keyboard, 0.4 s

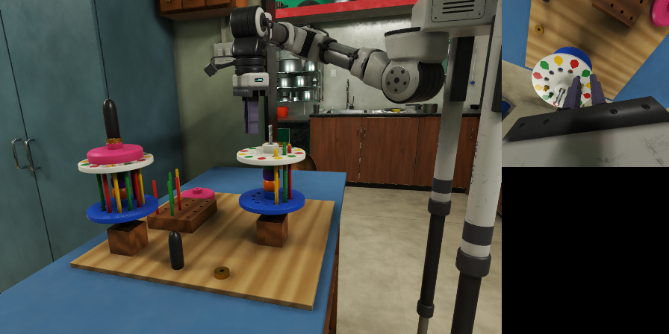R -4 100 740, -1 100 0, -34 0 94, 18. Base. Camera 1172, -1 25 97, 100 4 0

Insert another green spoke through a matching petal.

> a90 f27 w18 q3 z6
